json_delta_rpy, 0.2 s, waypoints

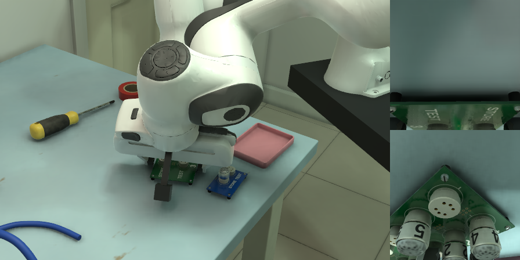R 590 -177 32, -6 28 -96, -97 -22 -1, 24. L 664 -86 16, -23 -37 -90, 84 -54 1, 80. Camera 980 660 595, -36 -77 -53, -92 40 4

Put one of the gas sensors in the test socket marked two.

{"right": {"position": {"x": 0.0, "y": 0.3, "z": -1.7}, "rotation": {"roll": 0.0, "pitch": 0.1, "yaw": 0.0}, "grip": 0.41}, "left": {"position": {"x": 0.1, "y": -0.1, "z": -0.1}}}
